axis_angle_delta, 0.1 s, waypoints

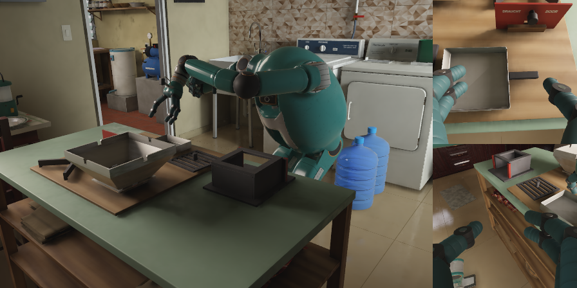R 416 -70 176, 16 89 -42, 98 -18 -1, 52, tips 0 -37 145, 12 32 146, -12 32 146. L 651 -1 120, 60 16 -78, 27 -96 1, 97, tips 0 58 145, 12 -56 147, -12 -56 147. Base. Camera 1122 1307 489, -45 -83 -33, -87 49 -3

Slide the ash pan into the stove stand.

right position: 0.0 0.0 0.0; rotation: 0.92 -0.13 0.36 0.1; gripper: 5.2; thumb: 0.0 0.2 0.0; index: 0.0 0.2 0.0; middle: 0.0 0.2 0.0
left position: 2.9 -3.9 -4.0; rotation: -0.12 0.38 0.92 4.8; gripper: 9.8; thumb: 0.0 0.1 0.0; index: 0.0 -0.1 0.0; middle: 0.0 -0.1 0.0
base: 0.0 0.0 0.0
